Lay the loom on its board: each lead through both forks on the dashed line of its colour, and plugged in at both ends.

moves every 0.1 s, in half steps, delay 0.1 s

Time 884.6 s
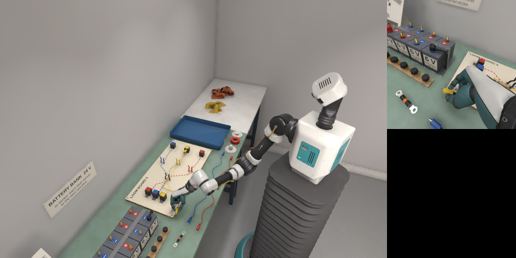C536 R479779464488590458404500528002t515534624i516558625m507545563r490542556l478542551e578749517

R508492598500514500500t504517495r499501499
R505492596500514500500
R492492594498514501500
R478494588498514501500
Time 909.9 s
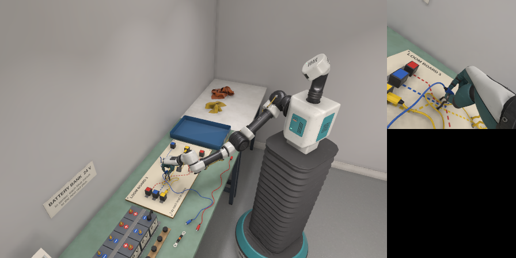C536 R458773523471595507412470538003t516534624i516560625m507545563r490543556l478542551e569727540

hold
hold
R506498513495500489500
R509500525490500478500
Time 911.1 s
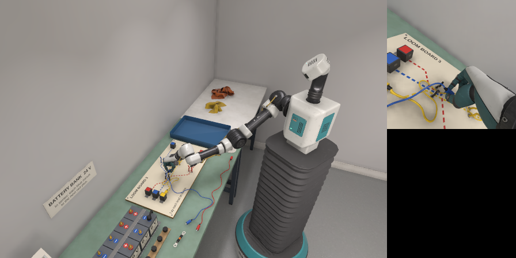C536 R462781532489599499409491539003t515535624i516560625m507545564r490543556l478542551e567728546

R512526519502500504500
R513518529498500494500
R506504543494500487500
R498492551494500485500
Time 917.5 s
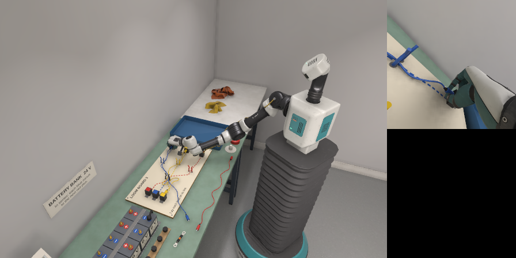C536 R459785595474588541415459534002t515535624i516559625m507545563r490543556l478542551e571735576

R502498506500516500500
hold
hold
R507496506
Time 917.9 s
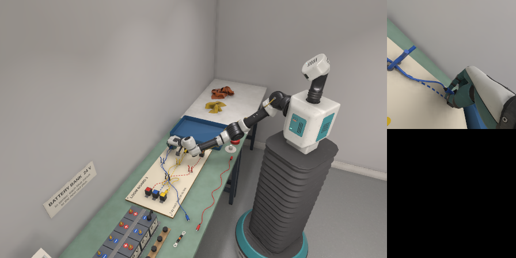C536 R459785595476588542418459540002t515535624i516559625m507545563r490543556l478542551e569733573

hold
hold
Rt499508498i501492498
Rt501500500i500499500
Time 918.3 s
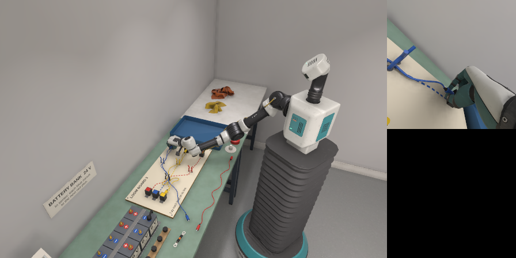C536 R459785595476588542418459540002t515535624i516559625m507545563r490543556l478542551e569733573

R506498504t500498500i500502500
Rt500497500i500503500
R504496500
hold
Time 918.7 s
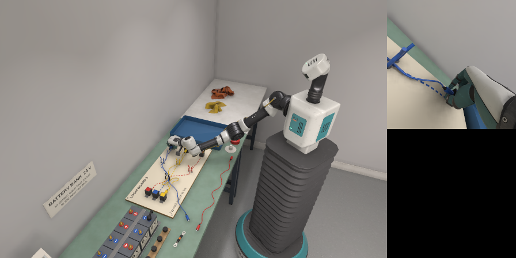C536 R459785597477588542418459540007t516531624i516562625m507545563r490543556l478542551e569733573

Rt500499500m500500502r500499501l500499501
Rt500499500r500500503l500500503
Ri499501500m500499507r500499504l501498505
Ri499501500m500499504r500497504l501499503
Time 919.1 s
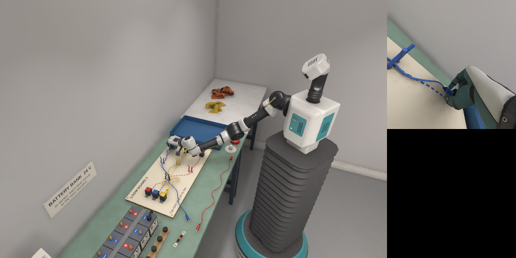C536 R459785596477588542418459540008t515531624i516563625m507544566r490542559l478541554e569733573

R500496496t500499500i500501500m500498505r500497504l501498504
R496498486i500501500m499499504r500498504
R492500482r500500502
R491500480r500500502l500500502
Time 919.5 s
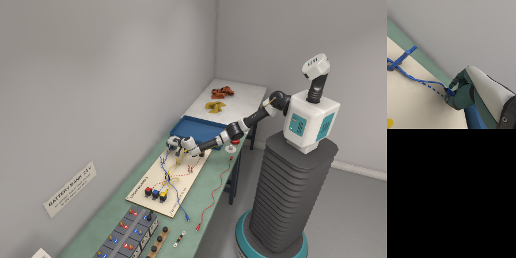C536 R458786594477588542418459540009t515530624i515564625m506542572r490539564l479539558e567731570

R495498483m500501502
Rr500500502
R503496497r500501501
Rm500501501
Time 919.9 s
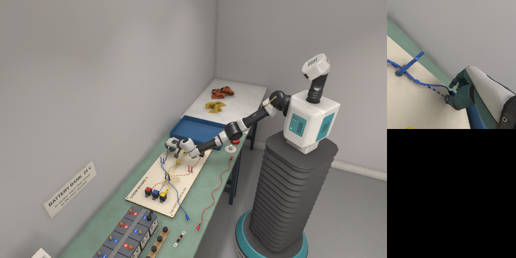C536 R457786592477588542418459540009t515530624i515565625m506543573r490540566l479539559e565729568

hold
hold
Rm500500501
hold
R506494498
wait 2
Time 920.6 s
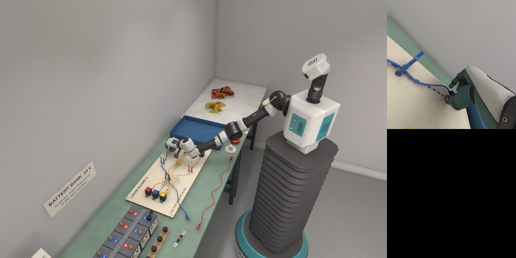C536 R457786592477588542418459540009t515530624i515565625m506543574r490540566l479539559e565729568

R504494500
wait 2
R506492499t499505500i500496500
hold
Rt500505500i500496500
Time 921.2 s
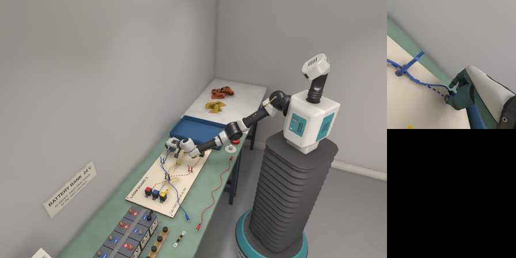C536 R457786592477588542418459540005t515533624i515562625m506543574r490540566l479539559e565730568

R504492498t500504500i500496500
Rt500504500i500496500
Rt500504500i500495500
R504494500i500495500
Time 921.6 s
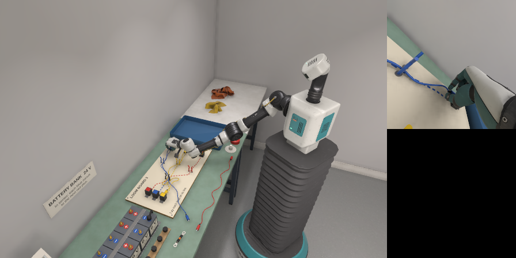C536 R457786592477588542418459540000t515537625i516558625m506543574r490540566l479539559e566730568

R506492504t500501500i500497500
R507492506t501510497i502491497m500500499r500500499l500500499
R508494508t502519492i503483492m500500497r500500497l501500497
R508496509t503528487i505476487
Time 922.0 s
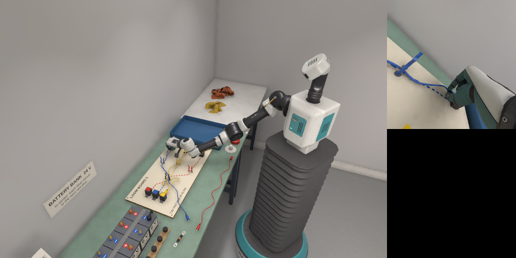C536 R457785592476588542418459540000t516538625i516555625m506544573r491540564l479539558e566731569

R509496511t503530486i506473486m500500497r500500497l501501497
R511496515i505473487m500500497r500500497l501500498
R510496518m500500497l500500498
Rm500500497r499500497l500500498
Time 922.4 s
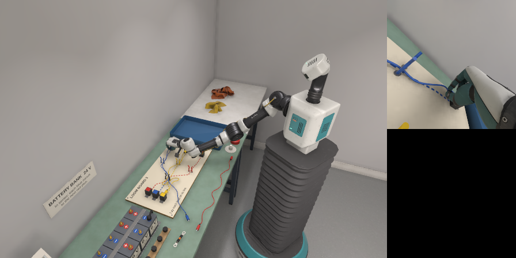C536 R457785592476588542418459539000t517539624i517555625m506544570r491540561l479539555e567732570

hold
Rm500500497r500501497l500501498
hold
Rm500500497r500501498l500501498
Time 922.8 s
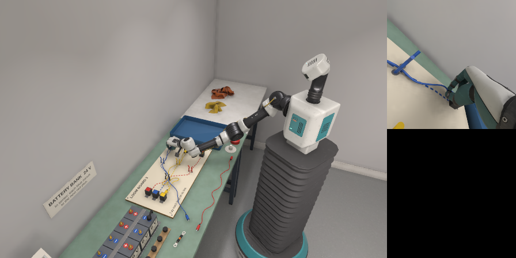C536 R458785593476588542418459540000t517539624i517555625m506544566r490540558l479540553e567732571

R509496511
R511496515
R512498519m500501498r500502499l500501499
R511498519
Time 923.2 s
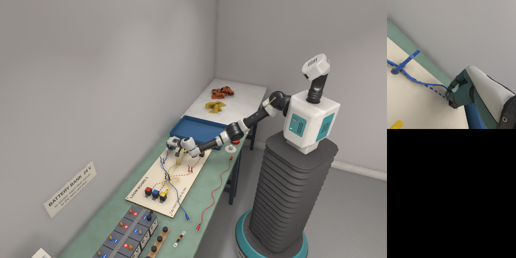C536 R458785593476588541418459539000t517539624i517555625m507544564r490542556l478541551e568732571

R511498521
hold
hold
hold
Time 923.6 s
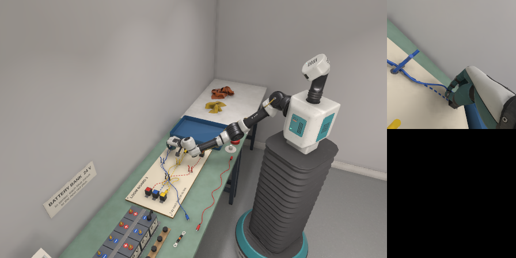C536 R458785593476588541418459539000t518539624i517555625m507545563r490543556l478542551e568733572

R507498512
R504498505
R503496497
R501496493
R499496494
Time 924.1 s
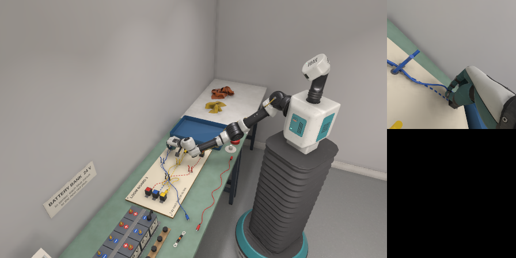C536 R458785593476588542418459540000t517539624i517555625m507545563r490543556l478542551e567731570

hold
hold
Rt502526489i504476488
Rt503528487i505473486
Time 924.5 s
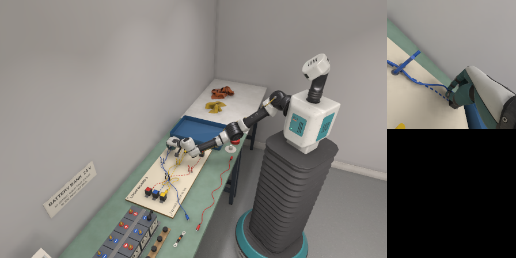C536 R457785593477588543418459540000t516539624i516555625m507545563r490543556l478542551e566730569

Rt502525489i504476488m500500501r499500501l500500501
Rt501512495i502489495m500499505r500498503l500500503
Rt500496499i500504499m500499510r500498505l501498507
Rt499490500i498509500m500500506r500498508l500498504
R503494497t499490500i498509500m500500503l500499502
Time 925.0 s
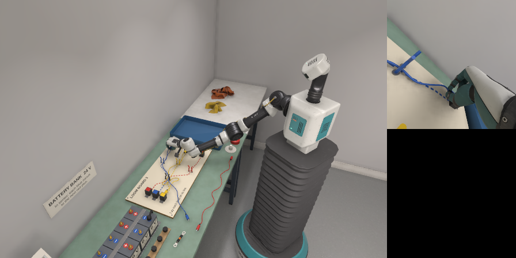C536 R457785592477588542418459540004t515533624i516561625m507544571r490540563l478540556e566730569

Rm500500502r500500504l500500502
Rt500498500i500502500r500500502
Rm500500502
Rm500500502l501500501
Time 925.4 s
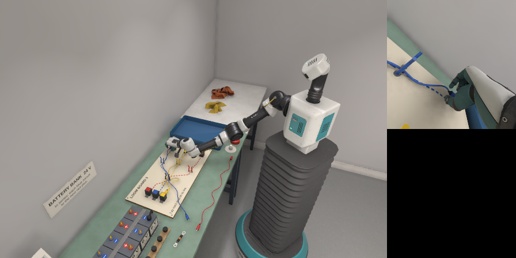C536 R457785592477588542418459540010t515529624i515565625m507544573r490540566l478540558e566731569

hold
R504484500
R504460500l500499501
R507440495497500499500
R509428485495496498500
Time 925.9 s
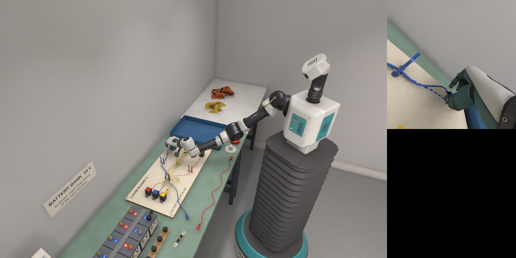C536 R457779592477588542418459540010t515529624i515565625m507544574r490540566l479539559e568732571

R517438469488490497500
R526458449480484494500
R534478433473480492500
R535488426470478491500
